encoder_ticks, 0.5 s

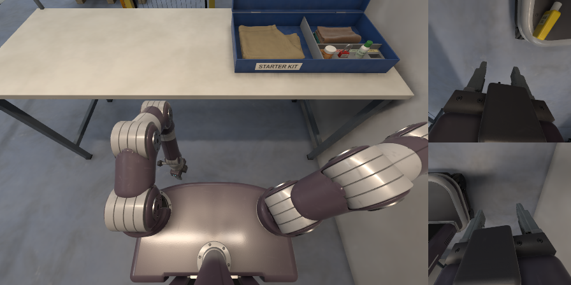R joints 67 30 52 89 0 9 -77, 183 -480 552, 0 1 -100, 17 -99 -1, 71. L joints -1 65 44 87 0 -15 -105, 309 186 407, 0 0 -100, -96 27 0, 56. Torso joints 493. Base. Head 0 62. Camera 6 -1 1349, 47 0 -88, 0 -100 0
2812,2395,2642,3059,2052,2148,1170,71,2039,2783,2546,3033,2053,1875,849,56,493,0,0,2048,2047,2754

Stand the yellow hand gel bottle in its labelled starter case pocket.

2812,2398,2637,3062,2052,2147,1170,71,1869,2846,2642,2982,2047,1763,959,56,493,0,0,2048,2047,2754
